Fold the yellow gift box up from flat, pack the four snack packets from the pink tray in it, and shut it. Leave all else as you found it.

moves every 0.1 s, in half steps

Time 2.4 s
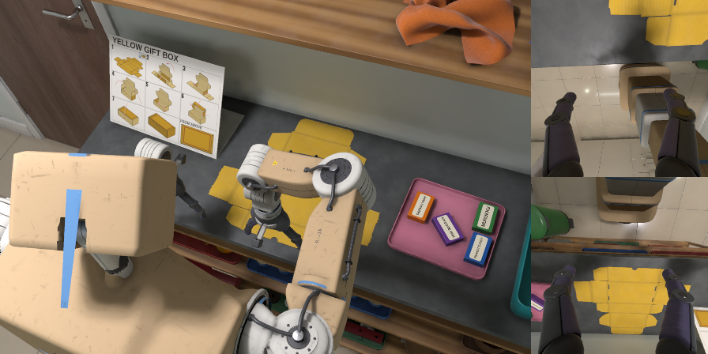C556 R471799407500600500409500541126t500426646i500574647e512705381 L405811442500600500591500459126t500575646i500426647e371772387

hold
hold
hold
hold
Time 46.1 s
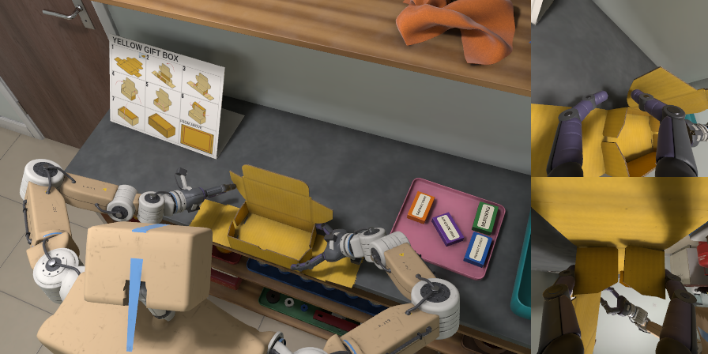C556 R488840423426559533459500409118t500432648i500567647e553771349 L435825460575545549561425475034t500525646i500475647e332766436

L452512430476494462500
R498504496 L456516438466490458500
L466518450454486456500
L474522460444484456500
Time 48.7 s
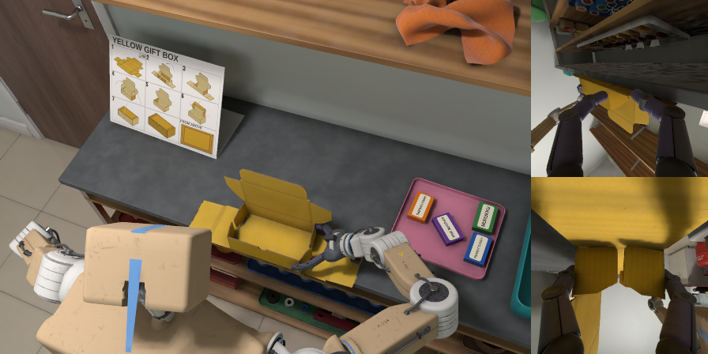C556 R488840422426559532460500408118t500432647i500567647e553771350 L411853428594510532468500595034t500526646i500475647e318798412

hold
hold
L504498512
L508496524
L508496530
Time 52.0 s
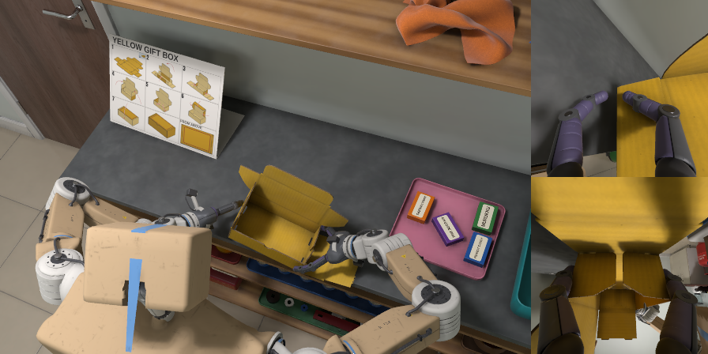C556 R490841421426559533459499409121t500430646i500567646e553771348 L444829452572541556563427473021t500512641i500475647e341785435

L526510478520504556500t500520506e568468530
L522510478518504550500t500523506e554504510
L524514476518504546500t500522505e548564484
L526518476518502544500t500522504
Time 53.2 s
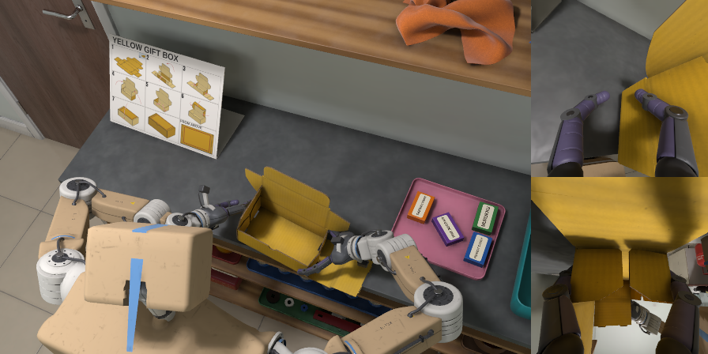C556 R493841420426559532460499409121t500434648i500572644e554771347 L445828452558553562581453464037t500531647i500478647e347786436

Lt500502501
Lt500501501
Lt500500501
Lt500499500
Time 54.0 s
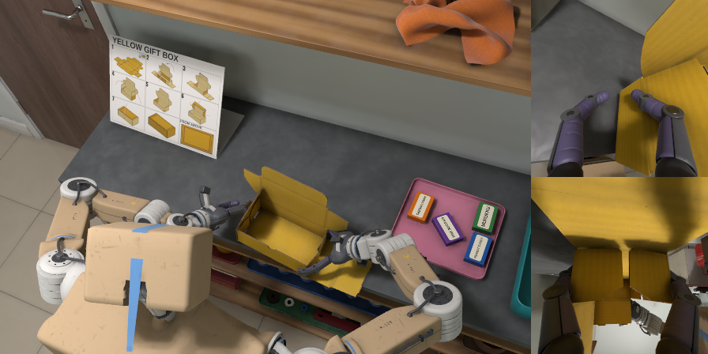C556 R492841421426560532460499409121t500434648i500572644e554770348 L446828452558553561581453464031t500525646i500478647e348787436

Lt500499500
Lt500499500
L498500502494502492500t500499500
Rt500518504i500464506 L498498508488508480500e464480500
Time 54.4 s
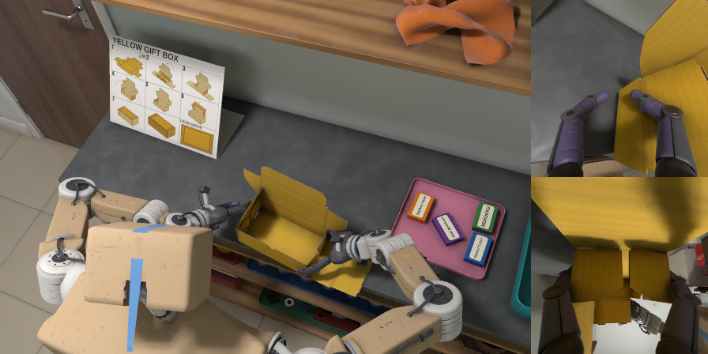C556 R492841421426560532459499409121t500434648i500571645e554770348 L446829452560553560579451465029t500524646i500478647e347786436

L496494512484512470500
L496492516482512466500
L498492512482510466500
L498490510484508466500
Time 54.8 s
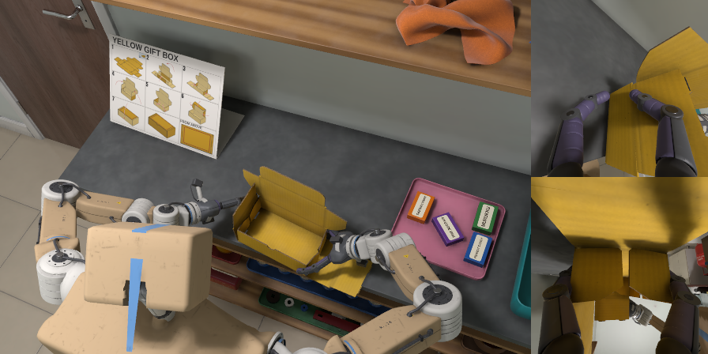C556 R492841421427560532459499409121t500434648i500571645e554770348 L446828454575545548564430467029t500523646i500478647e337784434

L498490508484506466500
L500488506482502464500
L502488504482500464500
L502490504482500466500
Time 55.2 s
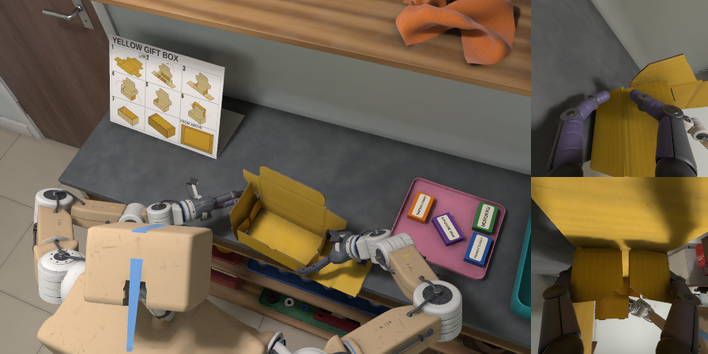C556 R492841421427560532459499409121t500434648i500571645e554770348 L446825456586529541541411477029t500523646i500478647e332787430

L500492502486500474500
L500496500t500500501
hold
hold
hold
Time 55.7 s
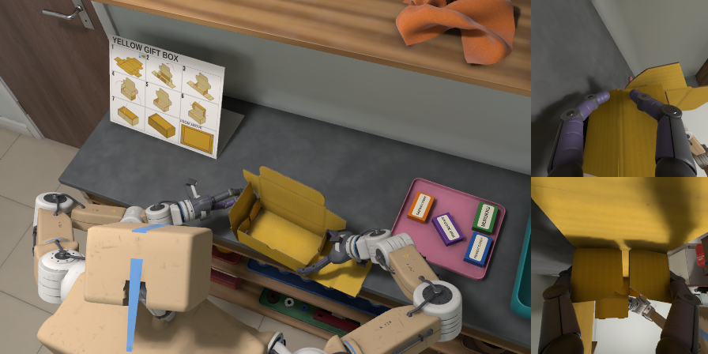C556 R492841421427560532459499409121t500434648i500571645e554770348 L446825456589523540533407482028t500523647i500478647e331790428

Lt500500499
hold
L502496496
Rt500519504i500466506
Lt500501500
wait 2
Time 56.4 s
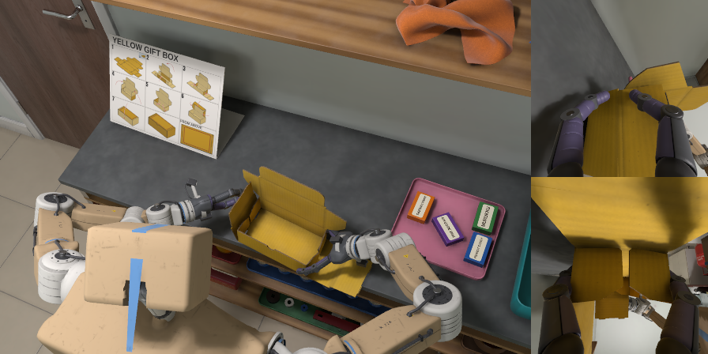C556 R492841421427560532459499409121t500434648i500571645e554770348 L447824456589524540533407482028t500523646i500478647e331790428

R496498500500500500500 L494498496
R492498502500496498500 L488498494500496500500
R488498504498494496500 L482498492500494500500t500501501
R486498506498492494500 L478498490500492500500
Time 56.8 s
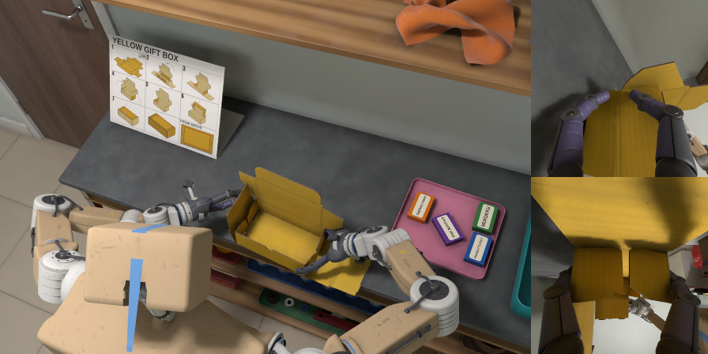C556 R491841421427562529462498407121t500434648i500571645e553770350 L444825455587524542533407483029t500523646i500478647e329790427

R486498508498492492500 L478498488500492500500
R486500508496490492500 L476496488502490498500
R486498506496492494500 L478498488502490498500
R488498504498492496500 L482498490500492500500
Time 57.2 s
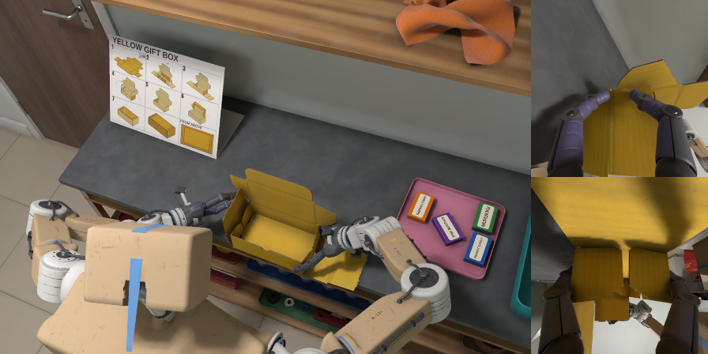C556 R488841423429567522468497405120t500434648i500571645e549767356 L439825453584523548534407485029t500523646i500478647e327792425

R492498502500494496500 L488498492
R494498502 L494498494500498500500
hold
R498498498500500500500
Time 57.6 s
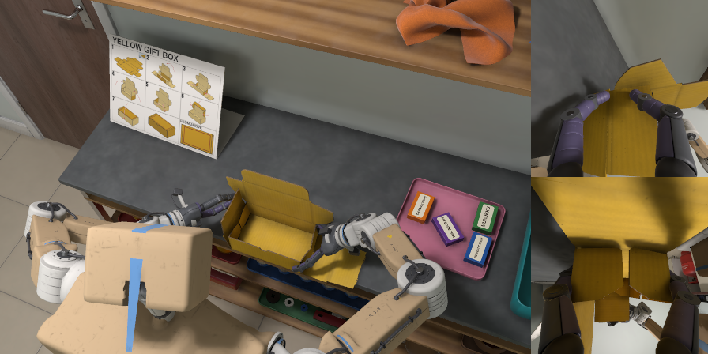C556 R487842423429568520470497405120t500434648i500571645e548767358 L438825453584523549534407485029t500523646i500478647e326792424

L500496498
hold
Lt500500499
hold
Rt500520504i500467506 L502498496t500503499i500497500
L506498496502500502500
L510500494t500504500
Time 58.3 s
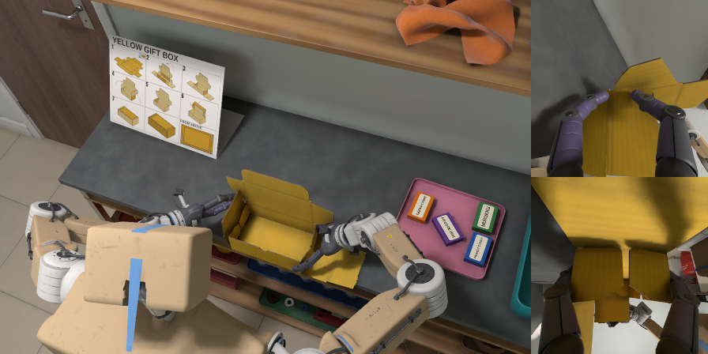C556 R487842423429568520470497405120t500434648i500571645e548767358 L439825453584524550535408485033t500525645i500475647e326792424

L512498494502500502500
L512500494502500504500t500502501e516500510
L510498494
L510500494502500504500
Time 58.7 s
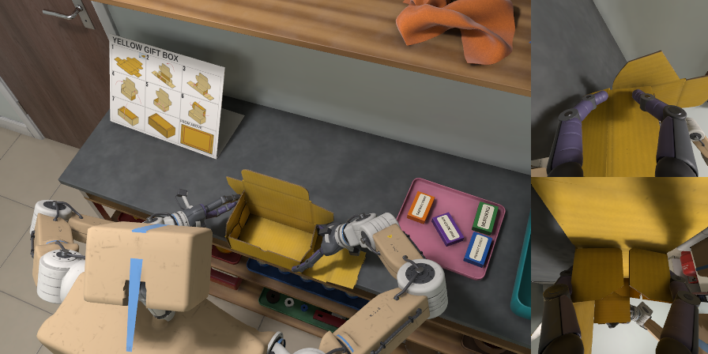C556 R487842423429568521470497405120t500434648i500572645e548767358 L441825452583525550537408484035t500527646i500475647e329793425

L512500494502500506500
L512500494504502508500t500500501
L510500494504502508500
L512500492504500508500t500499500
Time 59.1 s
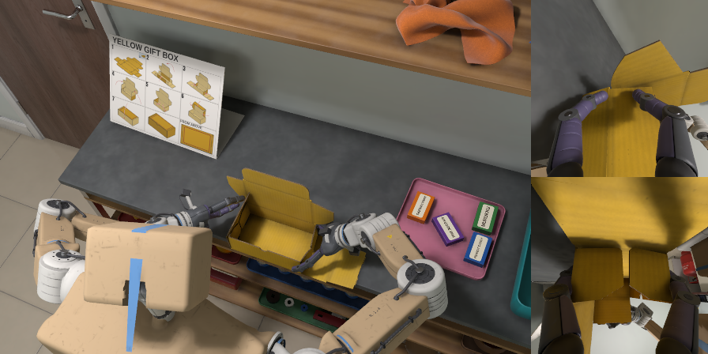C556 R487842423429568521469497405120t500434648i500572645e548767358 L443826451582528550541411481036t500527647i500475647e331793426

L512502492504500512500t500498500
L512504494506500518500
L510506494508500520500
L510506494510500522500t500498499
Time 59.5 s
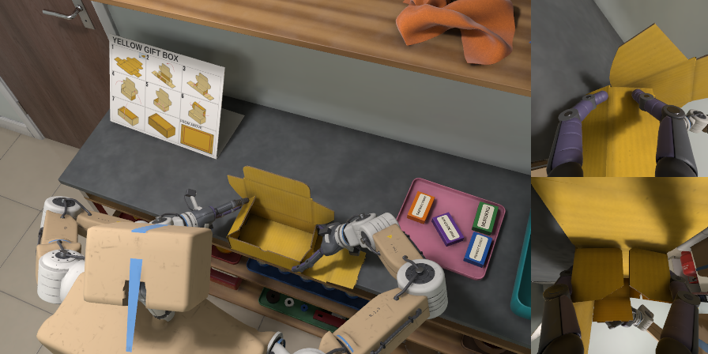C556 R487842423429568521469497405121t500434648i500572645e548767358 L445827450578535552551417477036t500527647i500475647e334794428

L508508494512500526500t500498499
Ri500468506 L508508494512500528500t500497499
L508508492512500530500
L508510492512500530500t500496499
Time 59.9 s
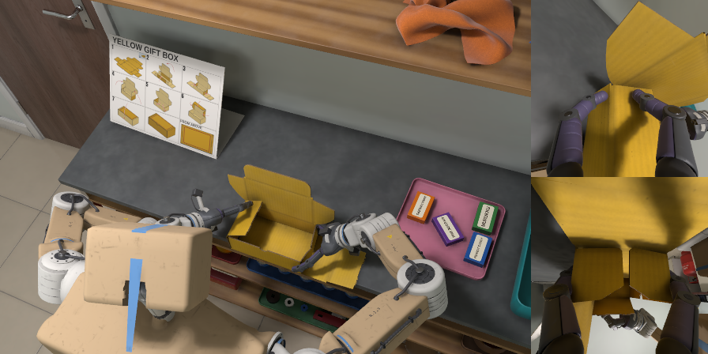C556 R487842423429568521469497405121t500434648i500572645e548767358 L447828450571544555566431471035t500527646i500475647e340793430

L504508494510500526500t500496499
L502506496506500516500t500496499
hold
hold
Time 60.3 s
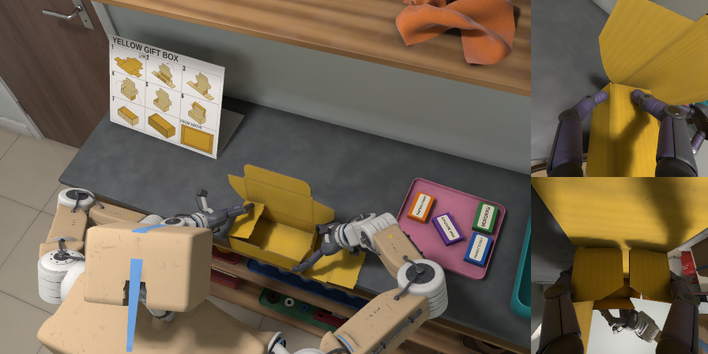C556 R487842423429568521469497405121t500434648i500572645e548767358 L447829449567548557572438468035t500526646i500475647e344792432

hold
L504508494508500520500
L510512492516502540500t500496500
L512514492520502548500
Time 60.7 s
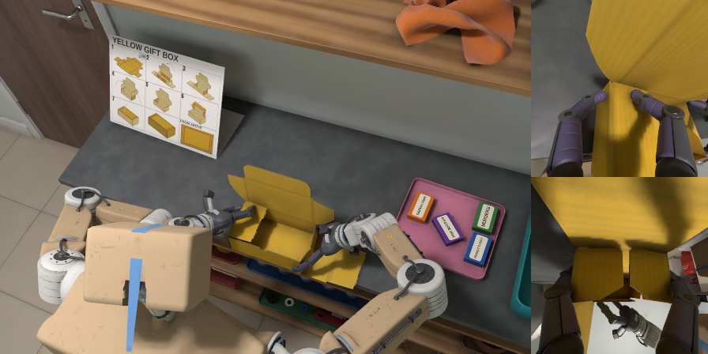C556 R487842423429568521469497405121t500434648i500572645e548767358 L449831449558555560581454463033t500524646i500474647e348793433

L508516494522500548500t500498500i500501500
L504522494520498548500
L504526494520498550500t500501500i500502500e582566446
L504532494518498544500e572532468
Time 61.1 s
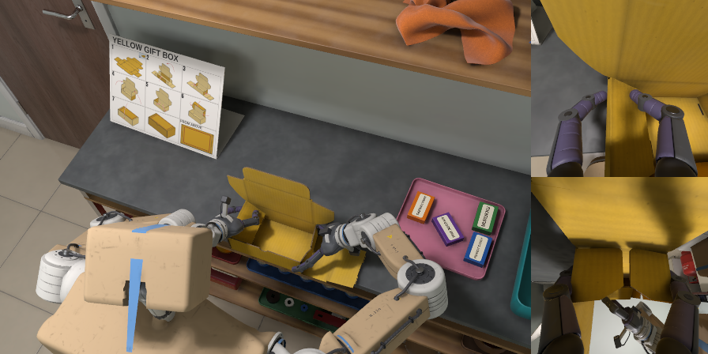C556 R487842423429568521469497405121t500434648i500572645e548767358 L450835448539561569591489459033t500524646i500474647e363809423

L502534496516500536500e556506490
L500538498514500532500i500502499e546496498
L500536498512498530500t500500501i500503499e542494498
L500524498506498520500
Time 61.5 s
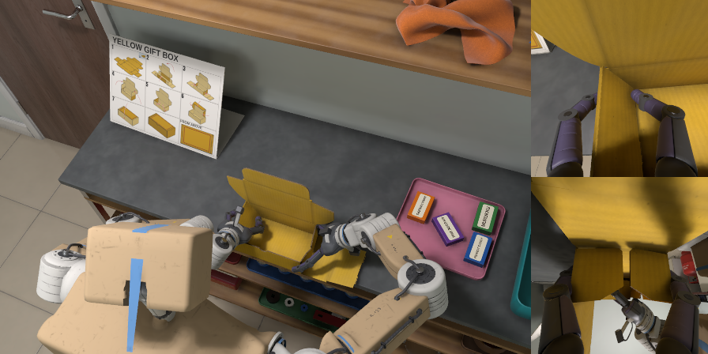C556 R487842423429568521469497405122t500434648i500573644e548767358 L450841448527561575591510459034t500525646i500474647e373809422

hold
Rt500521504i500468506 L496502500500500502500
Lt500499499
Li500504499
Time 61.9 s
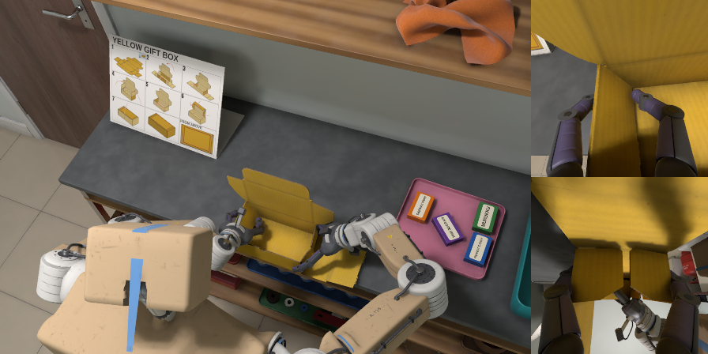C556 R487842423429568521469497405122t500435648i500573644e548767358 L450842448524561575590514460035t500526646i500474647e374809421

Lt500492498i500510498
L496500508t500480493i500527490
L494498514t500469486i500542478
L492498514498500496500t500469484i500544474
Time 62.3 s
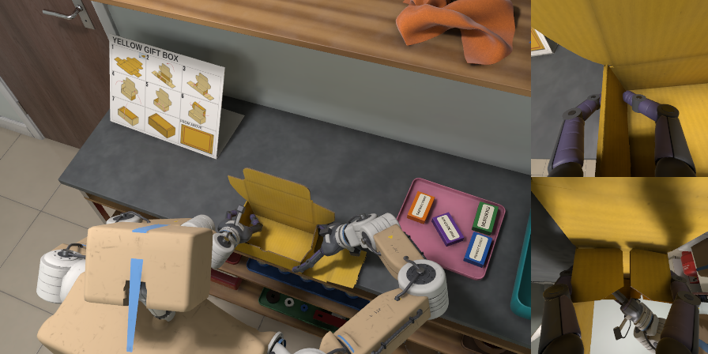C556 R488842423430568521469497405122t500435648i500573644e548767358 L449843450524561575591514460009t500511642i500485643e373809422

L494496506496502492500t500478489i500540476
L494494502494502486500t500478489i500537478
L492494502490500480500i500535479
L492494502490500474500t500479490i500531482
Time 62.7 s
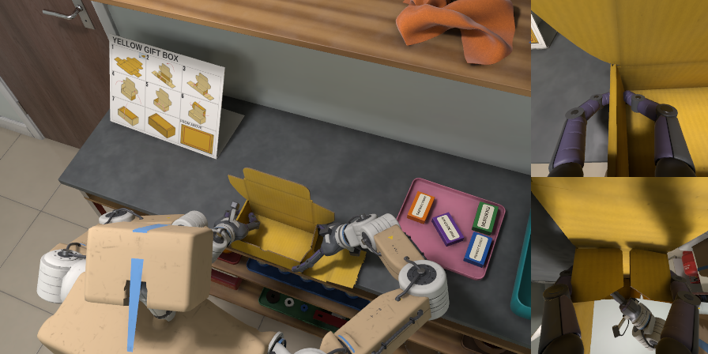C556 R487841424430568522469498405122t500434648i500573644e548767358 L448842451531562572591502459007t500512643i500488643e368807424

L494494502490500472500t500476487i500534478
L494494502490500474500
L494494502490500476500t500474485i500536477
L496494502492500480500
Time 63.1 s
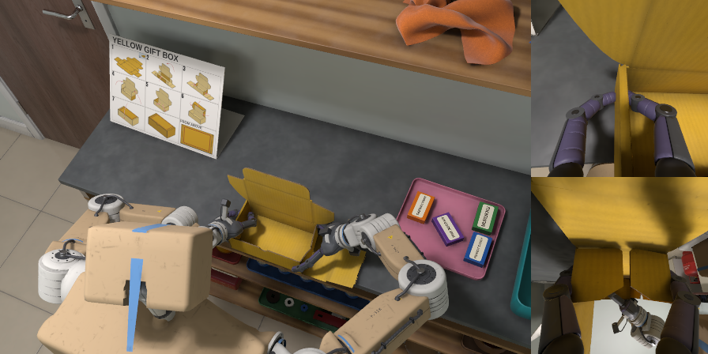C556 R487841424430568522469498405122t500434648i500573644e548767358 L447842451541561568590484460005t500512644i500490642e363799431

hold
L498494500500500502500i500534479
L498496500504500512500
Ri500469506 L498496500504500510500
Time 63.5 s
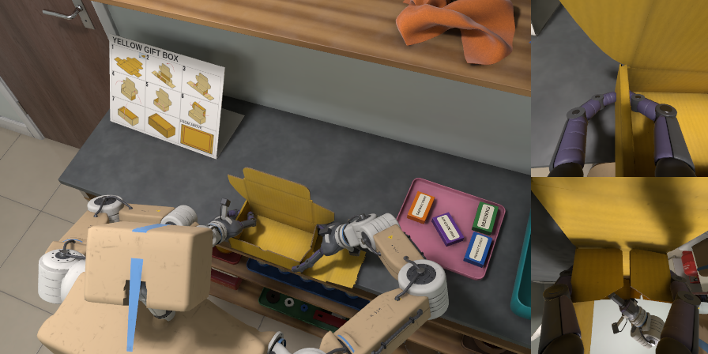C556 R487842424429568521469497405122t500434648i500573644e548767358 L447842451540562568590487459005t500512644i500490642e362800431

hold
hold
hold
Rt500511502i500485504 L500496498510498510500t500478488i500527485
Rt500499500i500500501 L502494498520498518500t500483492i500520491
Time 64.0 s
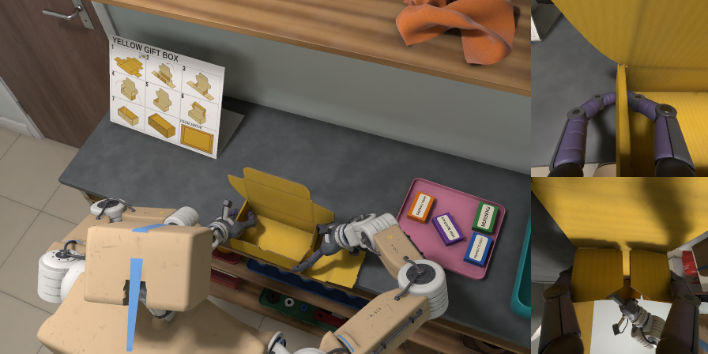C556 R487842424429568521469497405122t500434648i500573644e548767358 L447842451538561570591491459005t500512644i500490642e364802429

R500496496t500498500i500502500 L504496496518498514500t500487494i500515494
Rt500496501i500503501 L502496498510498504500t500489496i500512496
R498496500t500490497i500508498 L500498500508498498500t500490496i500510496
R498496500t500485493i500510496 L498502500t500492497i500509497
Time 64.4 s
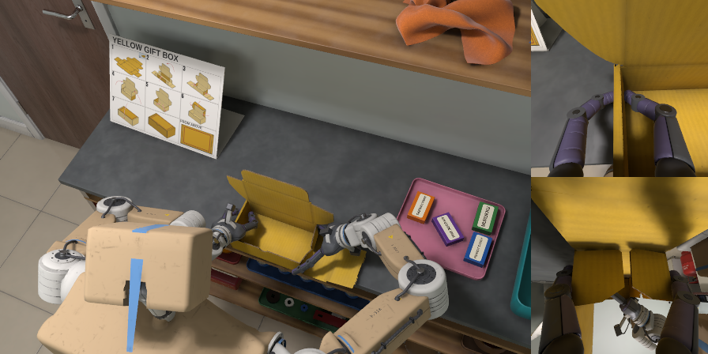C556 R487841423429568521470497405126t500425646i500581643e548766358 L448841451535557575591500458007t500513644i500489644e368800430

R498494498t500485491 L498504500i500508497
Rt500491494i500502498 L498508500t500493498i500507498
Rt500499499i500498500 Lt500493497i500506498
Rt500503502 Lt500492497i500507498
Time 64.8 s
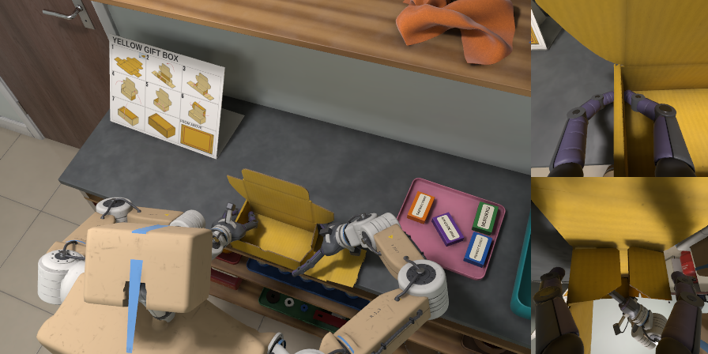C556 R487841423429568521470497405126t500414639i500584641e548766358 L447842451534558574591500459007t500512644i500489644e368801429

Li500509497
Lt500493498
Rt500502501 Li500508497
Rt500513505i500489506 L500502496510500496500t500487495i500516493
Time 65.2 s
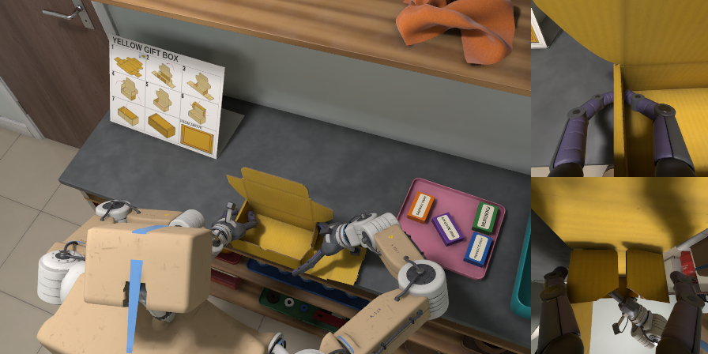C556 R488841423429568521470497405126t500417641i500583641e548766358 L447842452533559573591500459006t500512645i500490644e367802428

R498498500 Lt500484493i500521490
R496500500t500505502i500490505 Lt500484492i500521489
Rt500492497i500491502 Lt500484492
R496500500t500496499i500491503 Li500521490
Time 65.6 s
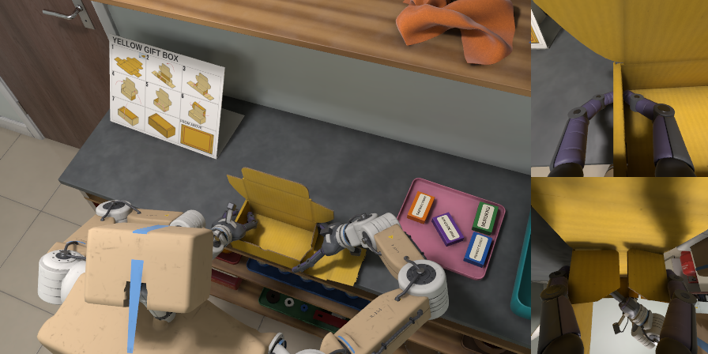C556 R488841423429568521470497405126t500421643i500571646e548766358 L446843451532560573591502458003t500511645i500491643e367802428

R496500500t500509503i500481505
R496498500t500519506i500468506 L500494506502498498500
Rt500520506i500467505 L500486526
Rt500522507i500460502 Lt500490496i500528486
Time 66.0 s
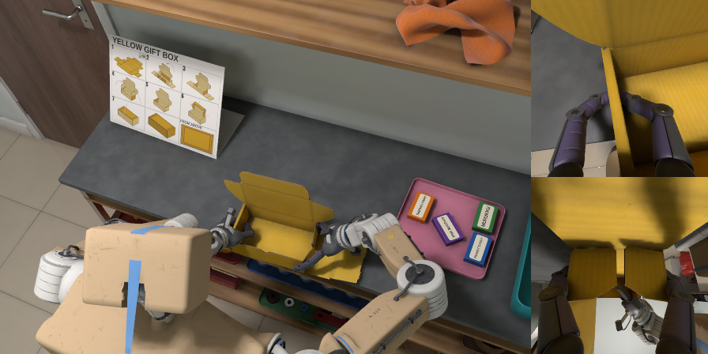C556 R488841423429567520470497405124t500426645i500567647e548766358 L445846445535568564587502451003t500506641i500486646e363812419

Ri500463502
hold
Ri500464502 L498500502500500500500
hold
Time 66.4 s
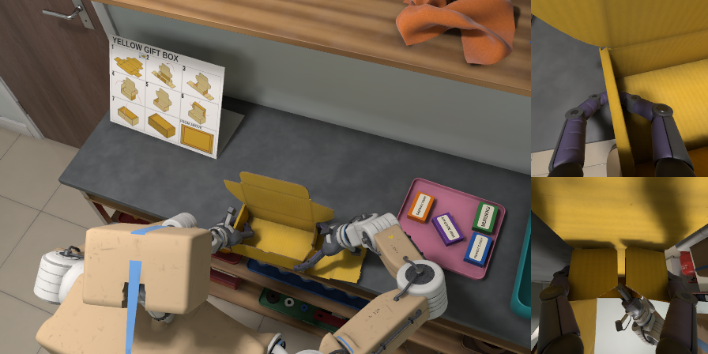C556 R488841423429568520470497405124t500427646i500568646e547766358 L446846444536571560585502447004t500502640i500481646e363814417

hold
Rt500517505 L494494522514484490500
R494496504 L498492524
L498494512508494494500i500528488
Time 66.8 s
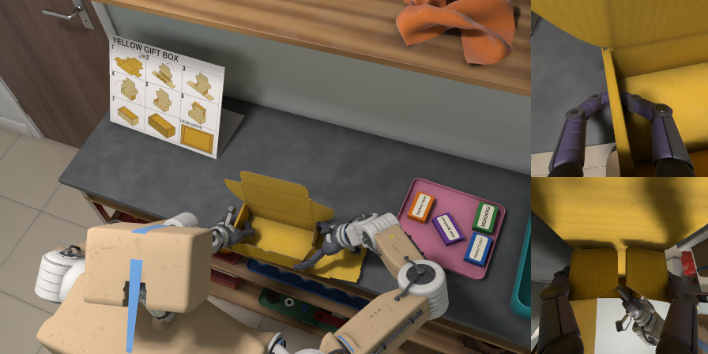C556 R488841424429568521469498405123t500427646i500567646e548766358 L446846446535569564587502451004t500506642i500485645e364813418

hold
L500494498t500492496i500520491
L502492502508496496500t500494497i500516493
Rt500517505i500461503 L502488504510492494500t500495498i500514495
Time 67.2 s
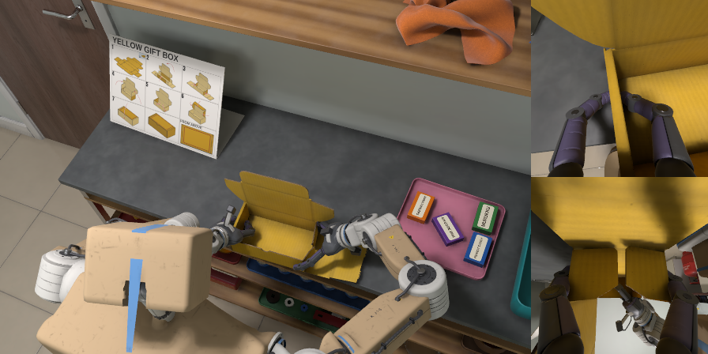C556 R488841424430568522469499405123t500427645i500567646e548766357 L446845446534568565588501453004t500507643i500486646e364812419

L502486506510492494500t500496499i500512496
R494498494 L504486506510492496500i500510497
L504486506512490496500t500495498i500508497
L504486506512490494500t500494497
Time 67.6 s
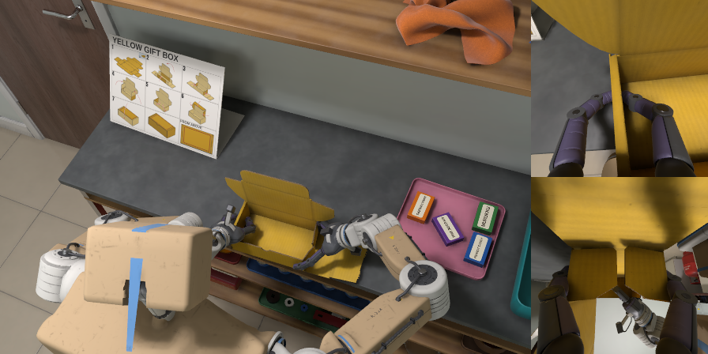C556 R488841424430568522469499405124t500426645i500566646e548766357 L446843448533563570591500458005t500509644i500487646e365808423

L502488506510490494500t500493497
L502488506510490496500i500508498
L502490508510490496500i500507498
L500492506508492496500
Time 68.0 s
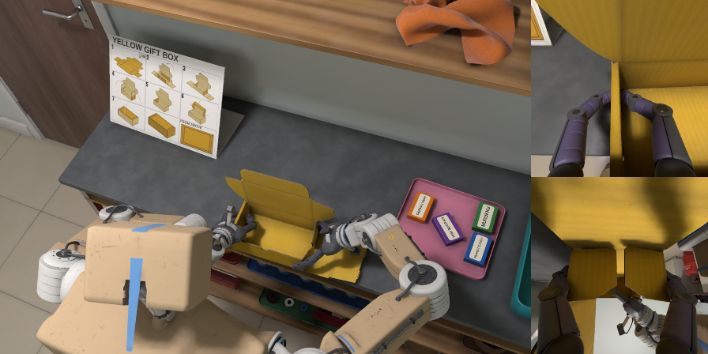C556 R488841424430567522468499405123t500425645i500565647e548766357 L447842450530558576593500463005t500508644i500486646e369805426

L500494506506494496500
hold
hold
L498496500502498500500
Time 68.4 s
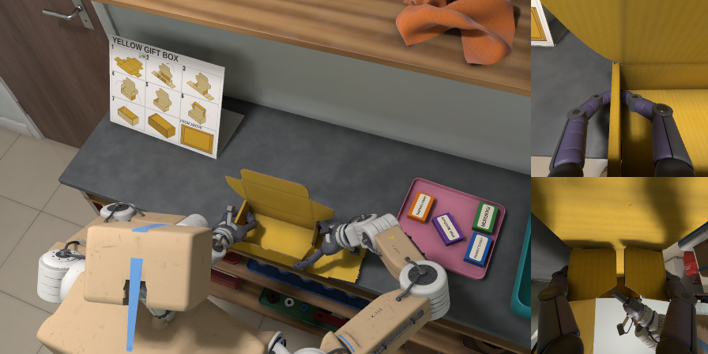C556 R488841424430567523468499405123t500425645i500565647e548766357 L447841450530557577593499465005t500508644i500486646e370804427

hold
Ri500462502
Rt500515505i500469503 Lt500492497
R498498494t500506502i500488502 L498496502t500492496i500508497
Rt500499500i500501500 L496496502
R498496494t500498500i500503500 L494498502504500498500t500492496
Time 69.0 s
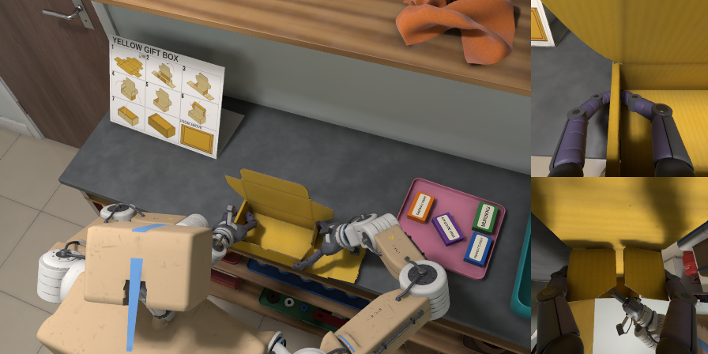C556 R488841424430567522469498405125t500424644i500565647e548766357 L447841450529557577594499465004t500507644i500486646e370804427

R500496496t500496499i500505500 L496498500506500498500
Rt500489494i500517495 L498500498506500498500t500494497i500507498
R500496498t500488493i500518493 Lt500498500i500505499
R500494498t500495497i500513494 L498504498502500498500t500499500i500504499
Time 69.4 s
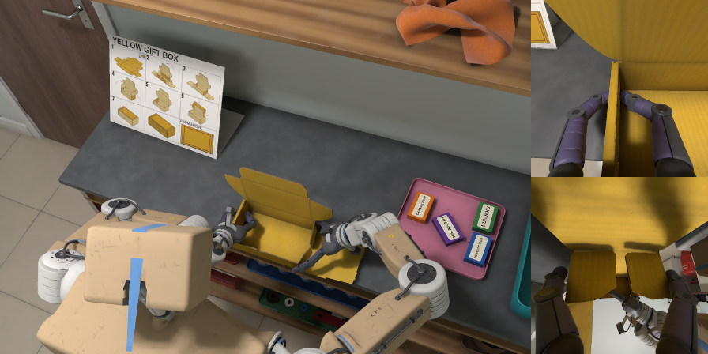C556 R488841423429568521470497405126t500416641i500577645e548766358 L446841451530554579594499465005t500507643i500485647e370801428

Rt500502501i500503498 L498506498t500497499i500506498
Rt500505503 L498504498502500500500t500496498i500507498
Ri500498501 Lt500494497i500508497
Lt500493497i500509497
